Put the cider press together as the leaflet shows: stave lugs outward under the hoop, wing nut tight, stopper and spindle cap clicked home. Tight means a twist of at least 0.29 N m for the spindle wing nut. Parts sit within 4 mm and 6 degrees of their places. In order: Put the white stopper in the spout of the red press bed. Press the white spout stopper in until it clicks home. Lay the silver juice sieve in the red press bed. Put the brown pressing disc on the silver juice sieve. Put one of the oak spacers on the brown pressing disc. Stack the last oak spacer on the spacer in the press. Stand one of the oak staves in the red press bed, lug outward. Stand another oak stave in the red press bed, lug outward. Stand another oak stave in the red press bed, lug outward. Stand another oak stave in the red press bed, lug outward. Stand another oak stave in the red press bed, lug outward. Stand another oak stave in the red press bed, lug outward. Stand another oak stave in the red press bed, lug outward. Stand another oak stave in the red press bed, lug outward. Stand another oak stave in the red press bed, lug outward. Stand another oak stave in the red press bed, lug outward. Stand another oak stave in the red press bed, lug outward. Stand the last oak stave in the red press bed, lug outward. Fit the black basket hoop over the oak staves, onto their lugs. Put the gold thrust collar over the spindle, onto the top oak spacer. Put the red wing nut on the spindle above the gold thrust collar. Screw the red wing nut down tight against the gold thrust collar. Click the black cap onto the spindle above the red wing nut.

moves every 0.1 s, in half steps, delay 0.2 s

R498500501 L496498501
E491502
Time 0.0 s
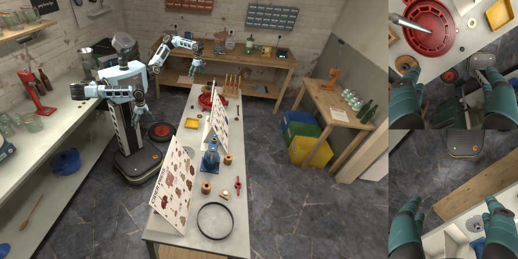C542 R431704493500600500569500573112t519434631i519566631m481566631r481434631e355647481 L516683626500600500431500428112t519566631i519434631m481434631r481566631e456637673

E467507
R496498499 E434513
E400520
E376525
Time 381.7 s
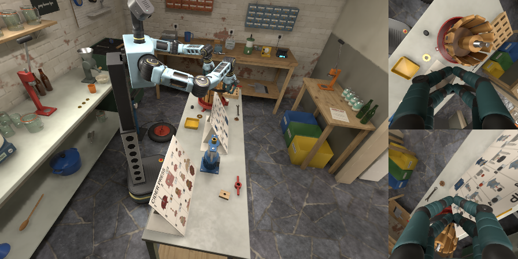C542 R574674553522597513420525446000t519494630i519507631m481507630r481494631e515631483 L541674602520597515580475555000t519505630i519492630m481493630r481506631e468636637

B509513500
B506509500
hold
B501501500
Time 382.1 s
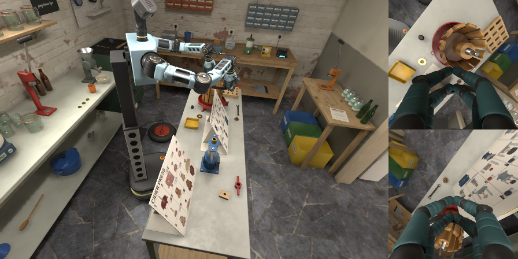C542 R576674561522597513420525446000t519494630i519507631m481507630r481494631e518631491 L543674610520597515580475555000t519505630i519492630m481493630r481506631e471636646

Li500504499 B500501500
B501502500
B502502500
R487496520 B502503500
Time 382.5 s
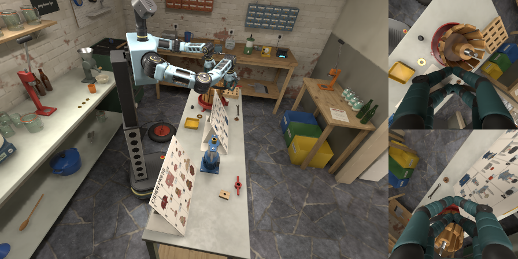C542 R576674561522597514420526446000t519494630i519507631m481507630r481494631e518631493 L543674610521597515580474555000t519505630i519492630m481493630r481506631e471636647

B502504500
B503505500
B504505500
B504506500
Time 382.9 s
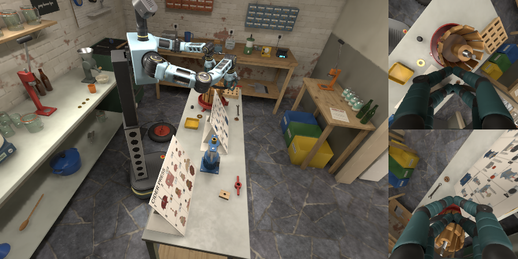C542 R577674563522597513420525446000t519494630i519507631m481507630r481494631e519631495 L544674612520597515580475555000t519505630i519492630m481493630r481506631e472636648

B505507500
B505507500
B505507500
Lr500498498 B505508500
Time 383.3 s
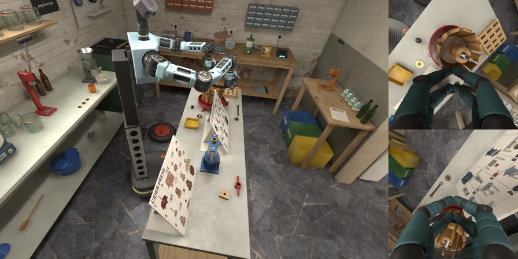C542 R578674567522597513420525446000t519494630i519507631m481507630r481494631e520631498 L545674615520597515580474555000t519505630i519492630m481493630r481506631e473636652

B506508500
B506508500
B506509500
Lr500497499 B506509500
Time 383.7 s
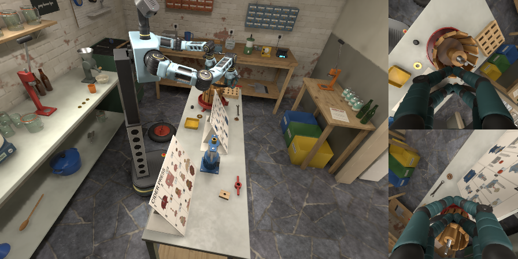C542 R579674571522597513420525446000t519494630i519507631m481507630r481494631e521631502 L546674620521597515580474555000t519505630i519492630m481493630r481507630e474636656

B506509500
B506509500
B506509500
B506509500
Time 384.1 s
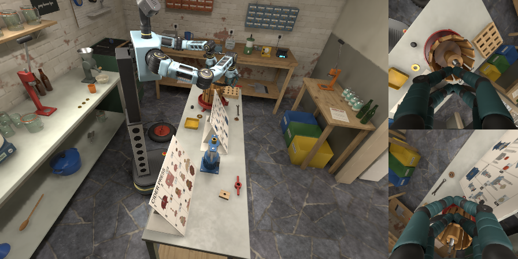C542 R580674575522597513420525446000t519494630i519507631m481507630r481494631e522631506 L547674624520597515580475555000t519505630i519492630m481493630r481507630e475636660

B506509500
B506508500
B506508500
B506508500
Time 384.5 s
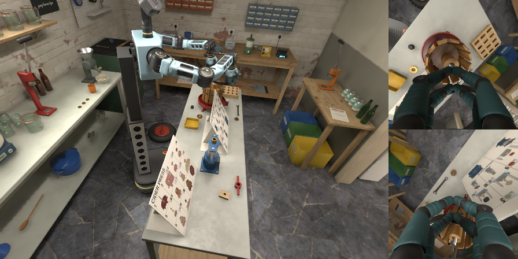C542 R581674580522597513420525446000t519494630i519507631m481507630r481494631e523631511 L548674629520597515580474555000t519505630i519492630m481493630r481507630e476636665

B505507500
B504506500
B504506500
B504506500
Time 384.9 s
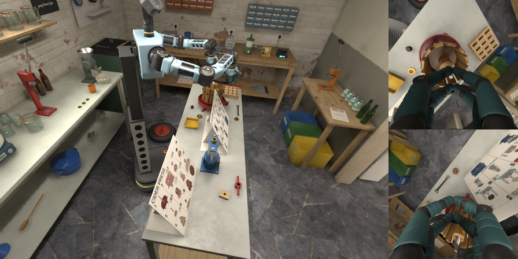C542 R582674584522597513420525446000t519494630i519507631m481507630r481494631e524631515 L549674632520597515580475555000t519505630i519492630m481493630r481507630e477636669

B504505500
B503504500
B502504500
B502503500
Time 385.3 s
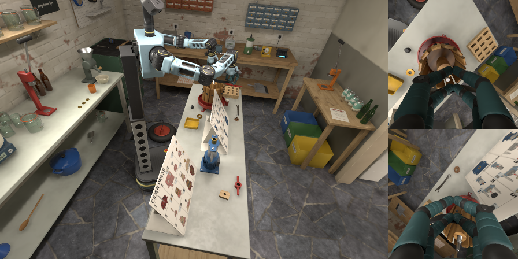C542 R583674586522597513420525446000t519494630i519507631m481507630r481494631e525631517 L550674635520597515580475555000t519505630i519492630m481493630r481507630e478636671

Rt500501499
B501501500
hold
hold
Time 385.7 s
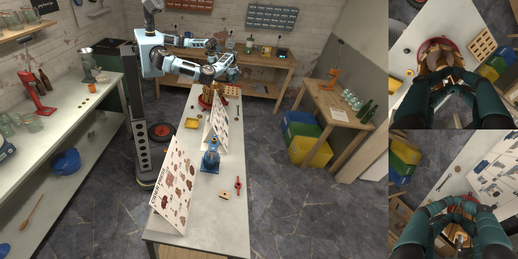C542 R583674587522597513420525446000t519493630i519507631m481507630r481494631e525631518 L550674636520597515580474555000t519505630i519492630m481493630r481507630e478636672

R496498501500500500500t500502500 L496498501500500500500
L496498501i500503499
hold
hold
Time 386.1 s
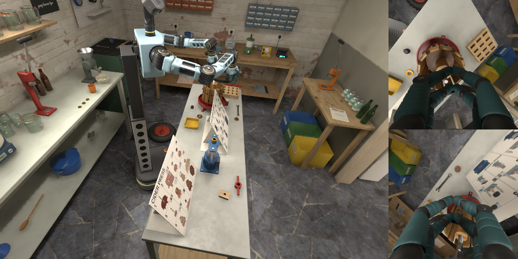C542 R583674587521597513420525446000t519493630i519507630m481507630r481494631e525631518 L550674636520597515580475555000t519505630i519492630m481493630r481507630e478636673

hold
hold
Rt500502499
hold
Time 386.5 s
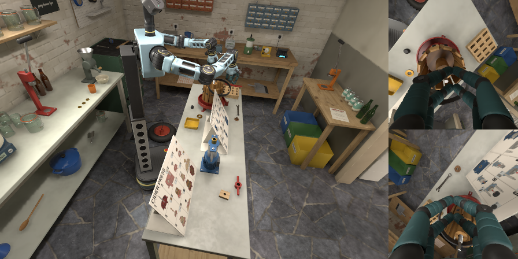C542 R583674587522597513420525446000t519493631i519507630m481507630r481494630e525631519 L550674636520597515580475555000t519505630i519492631m481493630r481507630e479636673

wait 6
Rm500497498
hold
hold
hold
Rm500496499
B500499500
Rr500503499 B498499500
B500500500
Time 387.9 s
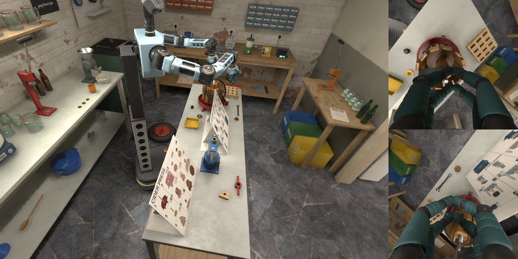C542 R583674587522597513420525446000t519493630i519507630m481507630r481494630e525631519 L550674636520597515580475555000t519505630i519492631m481493630r481507630e479636673

Rt500502499 Li500504499
hold
R496500488502496500500t500501500i500498499m500498499r500502499 L491492507i500504498
R490498463508492501500t500495500i500504500m500505500r500495500 L474474514498500502500
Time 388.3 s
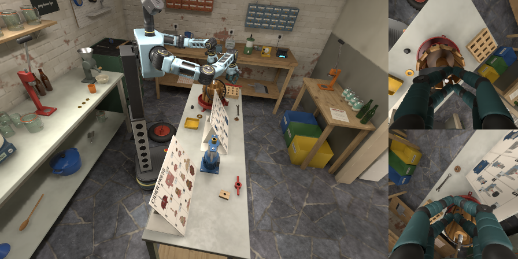C542 R583674587522597514420525446000t519493630i519507630m481507630r481494630e525631518 L550674635520597515580474555000t519505630i519492631m481493630r481507630e479636672

R484498424515484504500t500489501i500510501m500513501r500487501 L453450526497500505500e482480539
R477500382523474504500t500489501i500512501m500514501r500485501 L435428535495500507500e473452561
R475500352528468508500r500490500 L420414545495500507500e463428575
R472500336530464510500t500497500i500505500m500504500 L413406550493500509500e452414578
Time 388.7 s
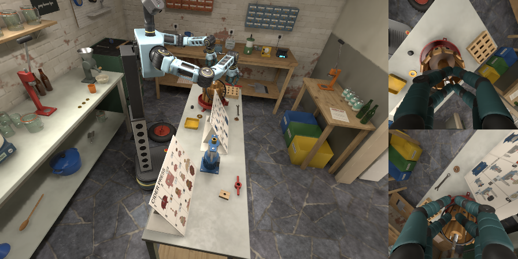C542 R581674576519596523424529441014t519484631i519514631m481516631r481484631e522632505 L544667640519597514580477555000t519505630i519492630m481493630r481507630e476633679

R471498330530464513500r500499500 L411404552494500511500m500504499e446408571
R471500330531464515500m500499500r500501500 L411404552494500511500e439408562
R474500334531466515500 L411404552494500511500r500496499e433406553
R475500338529466518500i500499500m500499500 L411404554492500513500e426410546
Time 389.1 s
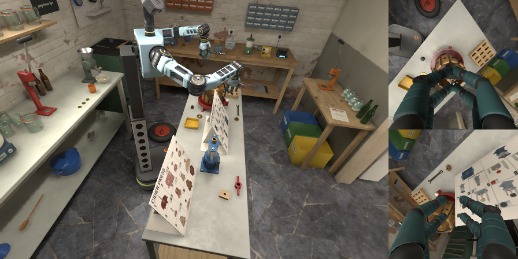C542 R577674551508591540434535433021t519481631i519519631m481520631r481480631e512632487 L531653647516598511581481555000t519505630i519492630m481493630r481507630e469621690

R478498358525470516500m500499500r500501500 L411404554492500513500e423414536
R481498390518478513500 L411404552492500511500e418426531
R487500429511486508500m500499500 L411404552494498511500i500503499e421434523
R490500465505492505500t500501500m500499500r500501500 L411404554494500511500e420440517
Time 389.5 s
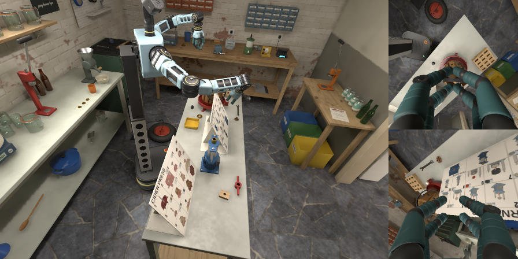C542 R573674524490583555444541428021t519481631i519518631m481519631r481481631e503629478 L516636656510599507582488556000t519505630i519492630m481494631r481507631e456606699

L411404554494500511500e421446510
L411404552492500511500e422450504
L420414545493500509500r500497498e431456499
L435430537495500509500e449466496
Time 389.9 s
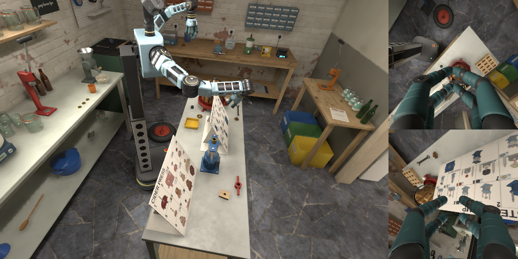C542 R572675517485581557447542427020t519482631i519518631m481518631r481482631e504629478 L499617666504600503582495557000t519505630i519492630m481494631r481507631e437593703

L455454525497500507500e469480497
L476476514m500503498
hold
hold
